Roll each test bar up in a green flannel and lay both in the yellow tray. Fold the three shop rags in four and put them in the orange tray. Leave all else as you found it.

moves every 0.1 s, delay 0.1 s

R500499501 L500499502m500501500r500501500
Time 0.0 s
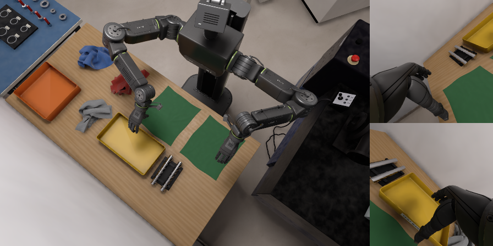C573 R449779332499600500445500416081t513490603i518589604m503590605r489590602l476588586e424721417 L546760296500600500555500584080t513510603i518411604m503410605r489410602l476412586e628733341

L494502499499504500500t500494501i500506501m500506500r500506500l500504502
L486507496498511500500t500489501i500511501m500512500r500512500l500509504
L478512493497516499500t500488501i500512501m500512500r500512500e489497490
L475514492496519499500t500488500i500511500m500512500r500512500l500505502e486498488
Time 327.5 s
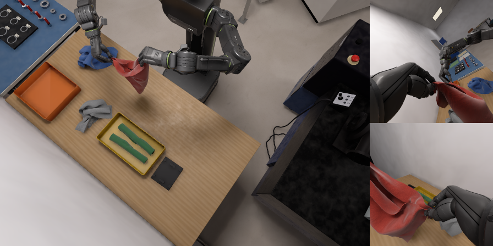C573 R420734394554582482468500405000t515536604i521545607m504535603r489539602l476541592e396719497 L463705378446582518578557475000t513455601i519450607m504466600r489461602l477460592e560723388

Rt498480500i498518499m499531504r498526501l500525500
Rt498474501i494521499m500525502r500518500
Rt499476501i497518499m501514499r502509499
Rt499490500i498507499m501506498r502506499l501505499
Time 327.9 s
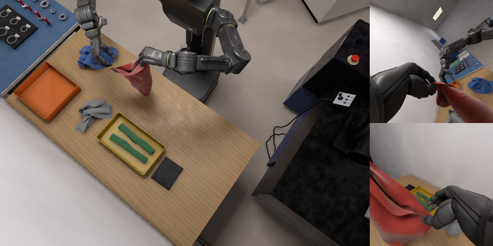C573 R419734394554582482468500405037t513514605i518564605m503563606r489562603l476565593e396719497 L463705378446582518578557475000t513455601i519450607m504466600r489461602l477460592e560723388

Rt500498500i500501500m500503499r501504499
Rt500501500
hold
hold
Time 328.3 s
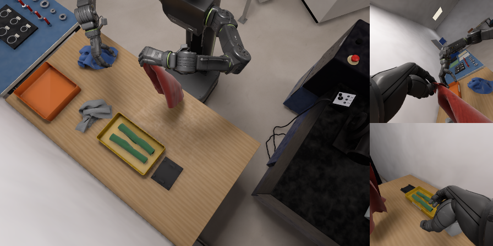C573 R420734394554582482468500405041t513512604i518566605m503566605r490566602l477567592e396719497 L463705378446582518578557475000t513455601i519450607m504466600r489461602l477460592e560723388

hold
hold
hold
R499500502500499499500
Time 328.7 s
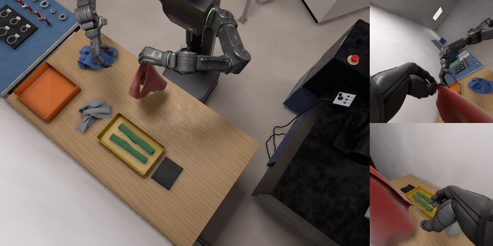C573 R419734394554582482468500405040t513513604i518565605m503566605r490566602l477568592e396719497 L463705378446582518578557475000t513455601i519450607m504466600r489461602l477460592e560723388

R493504503498499495500
R487510504497498491500
R482514505496498488500
R482516505496497486500
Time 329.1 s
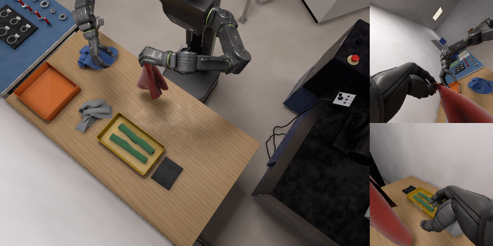C573 R416736395561577481470500405040t513513604i518565605m503566605r490566602l477568592e394724499 L463705378446582518578557475000t513455601i519450607m504466600r489461602l477460592e560723388

R488523502496496486500
R496531499496496487500e493527499
R501537496497496488500
R504539495497496488500
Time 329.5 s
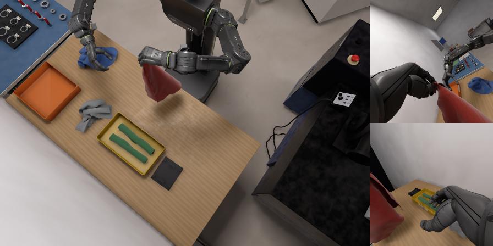C573 R414746395574565481475500403040t513513604i518565605m503566605r490566602l477568592e391734500 L463705378446582518578557475000t513455601i519450607m504466600r489461602l477460592e560723388

R504539495497495488500
R504537495497496489500
R503526497498497492500
hold
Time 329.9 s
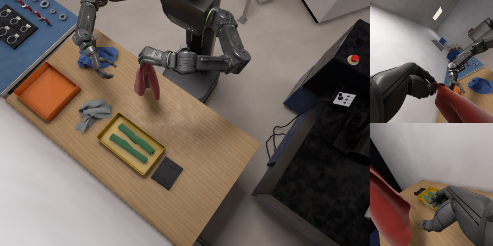C573 R415758393583554483480500402040t513513604i518565605m503566605r490566602l477568592e390744498 L463705378446582518578557475000t513455601i519450607m504466600r489461602l477460592e560723388

hold
hold
hold
hold
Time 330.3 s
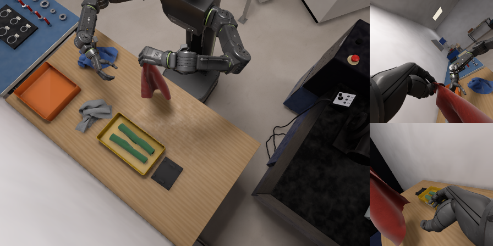C573 R415759393583553483480500402040t513513604i518565605m503566605r490566602l477568592e390745497 L463705378446582518578557474000t513455601i519450607m504466600r489461602l477460592e560723388

hold
hold
hold
hold
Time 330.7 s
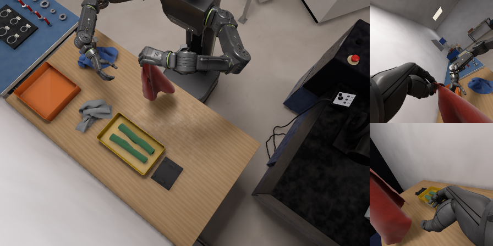C573 R415759393583553484480500402040t513513604i518565605m503566605r490566602l477568592e390745497 L463705378446582518578557475000t513455601i519450607m504466600r489461602l477460592e560723388

hold
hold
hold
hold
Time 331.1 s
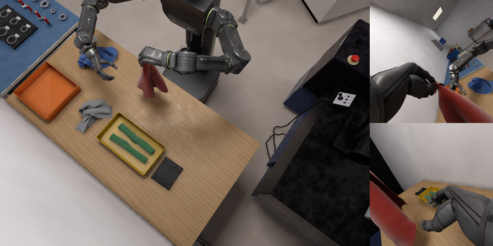C573 R415759393583553483480500402040t513513604i518565605m503566605r490566602l477568592e390745497 L463705378446582518578557475000t513455601i519450607m504466600r489461602l477460592e560723388

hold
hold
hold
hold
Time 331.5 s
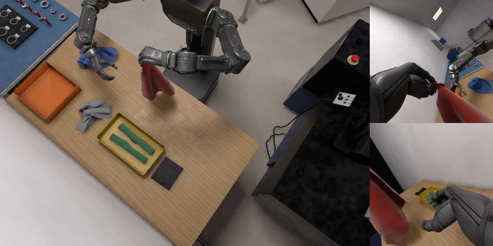C573 R415759393583553483480500402040t513513604i518565605m503566605r490566602l477568592e390745497 L463705378446582518578557475000t513455601i519450607m504466600r489461602l477460592e560723388

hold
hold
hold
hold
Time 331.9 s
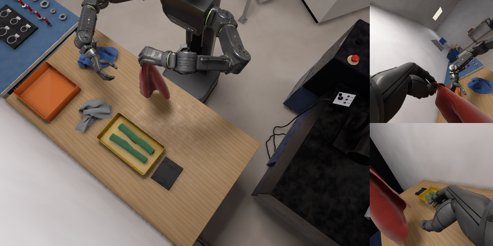C573 R415759393583553483480500402040t513513604i518565605m503566605r490566602l477568592e390745497 L463705378446582518578557475000t513455601i519450607m504466600r489461602l477460592e560723388

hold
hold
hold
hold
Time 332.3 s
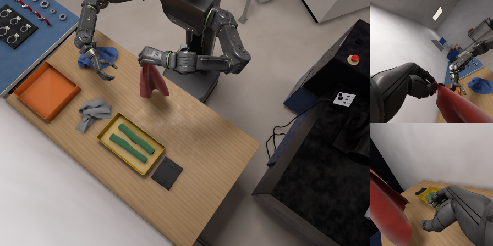C573 R415759393583553483480500402040t513513604i518565605m503566605r490566602l477568592e390745497 L463705378446582518578557475000t513455601i519450607m504466600r489461602l477460592e560723388

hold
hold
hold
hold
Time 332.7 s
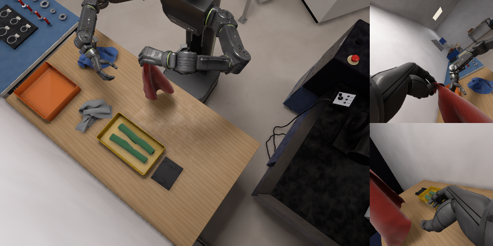C573 R415759393583553483480500402040t513513604i518565605m503566605r490566602l477568592e390745497 L463705378446582518578557475000t513455601i519450607m504466600r489461602l477460592e560723388

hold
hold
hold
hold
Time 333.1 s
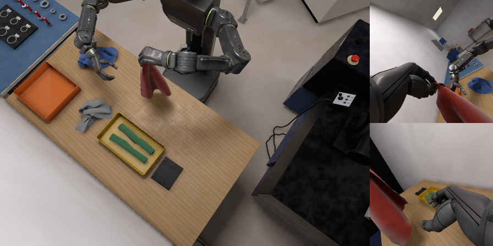C573 R415759393583553483480500402040t513513604i518565605m503566605r490566602l477568592e390745497 L463705378446582518578557475000t513455601i519450607m504466600r489461602l477460592e560723388

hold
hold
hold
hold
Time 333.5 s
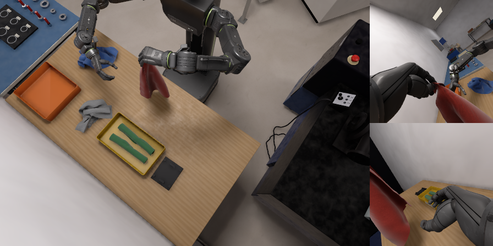C573 R415759393583553483480500402040t513513604i518565605m503566605r490566602l477568592e390745497 L463705378446582518578557475000t513455601i519450607m504466600r489461602l477460592e560723388

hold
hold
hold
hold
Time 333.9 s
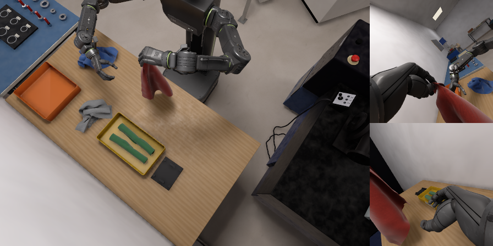C573 R415759393583553483480500402040t513513604i518565605m503566605r490566602l477568592e390745497 L463705378446582518578557475000t513455601i519450607m504466600r489461602l477460592e560723388

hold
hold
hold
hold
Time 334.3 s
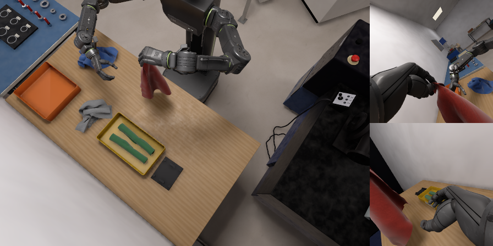C573 R415759393583553483480500402040t513513604i518565605m503566605r490566602l477568592e390745497 L463705378446582518578557475000t513455601i519450607m504466600r489461602l477460592e560723388

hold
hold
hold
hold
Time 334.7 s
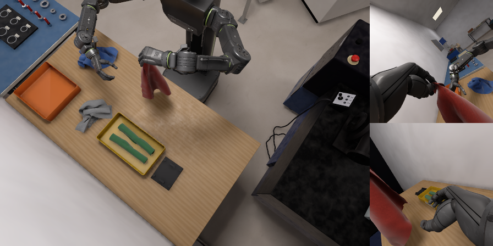C573 R415759393583553483480500402040t513513604i518565605m503566605r490566602l477568592e390745497 L463705378446582518578557475000t513455601i519450607m504466600r489461602l477460592e560723388

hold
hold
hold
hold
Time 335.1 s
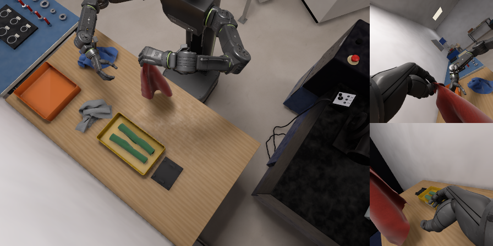C573 R415759393583553483480500402040t513513604i518565605m503566605r490566602l477568592e390745497 L463705378446582518578557475000t513455601i519450607m504466600r489461602l477460592e560723388

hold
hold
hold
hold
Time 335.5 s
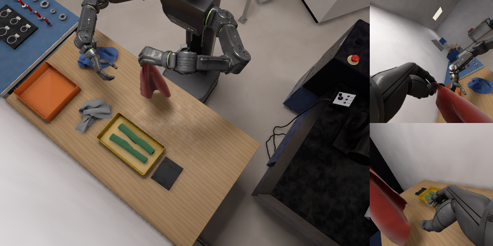C573 R415759393583553483480500402040t513513604i518565605m503566605r490566602l477568592e390745497 L463705378446582518578557475000t513455601i519450607m504466600r489461602l477460592e560723388

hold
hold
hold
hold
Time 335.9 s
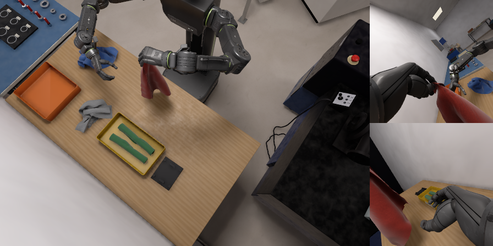C573 R415759393583553483480500402040t513513604i518565605m503566605r490566602l477568592e390745497 L463705378446582518578557475000t513455601i519450607m504466600r489461602l477460592e560723388

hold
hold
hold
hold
R510504493500501500500
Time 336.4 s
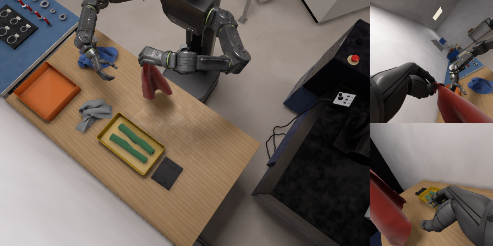C573 R415759393583553483480500402040t513513604i518565605m503566605r490566602l477568592e390745497 L463705378446582518578557475000t513455601i519450607m504466600r489461602l477460592e560723388

R519508485499502499500
R527512480499503499500
R528513478500504499500
R528512478500504499500e507499481
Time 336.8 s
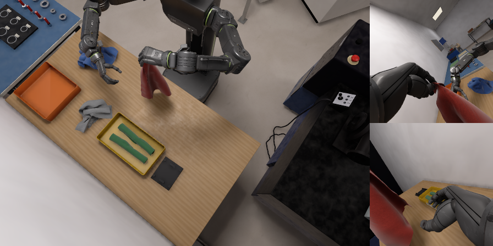C573 R421762387583552481478500402040t513513604i518565605m503566605r490566602l477568592e391746494 L463705378446582518578557475000t513455601i519450607m504466600r489461602l477460592e560723388

R528512478499504499500e508498478
R528512478499504499500
R528513478
R528513478500503499500
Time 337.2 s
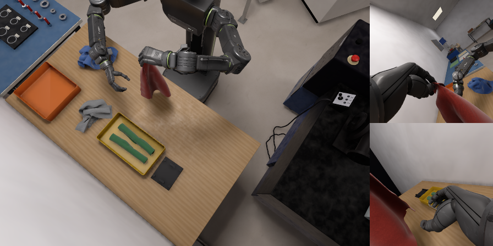C573 R432767378583551477474500404040t513513604i518565605m503566605r490566602l477568592e394746486 L463705378446582518578557475000t513455601i519450607m504466600r489461602l477460592e560723388

R526512479500504499500
R519508486
hold
hold
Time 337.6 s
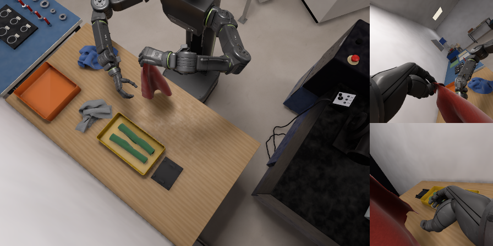C573 R439771372583550475471500404040t513513604i518565605m503566605r490566602l477568592e397746480 L463705378446582518578557475000t513455601i519450607m504466600r489461602l477460592e560723388

hold
hold
hold
hold
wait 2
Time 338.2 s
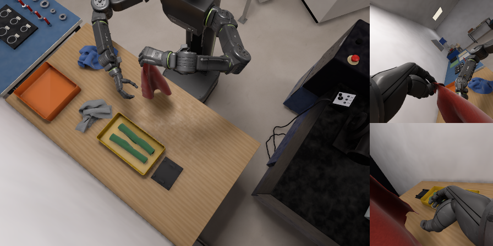C573 R439771372583550474470500404040t513513604i518565605m503566605r490566602l477568592e397746480 L463705378446582518578557475000t513455601i519450607m504466600r489461602l477460592e560723388

hold
hold
hold
hold
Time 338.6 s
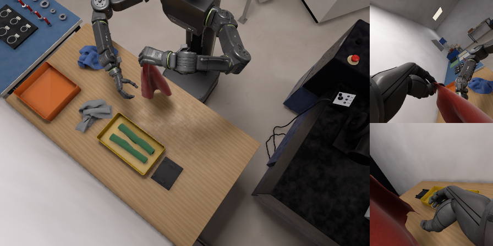C573 R439771372583550474470500404040t513513604i518565605m503566605r490566602l477568592e397746480 L463705378446582518578557475000t513455601i519450607m504466600r489461602l477460592e560723388

hold
hold
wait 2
R508500498
R515500496
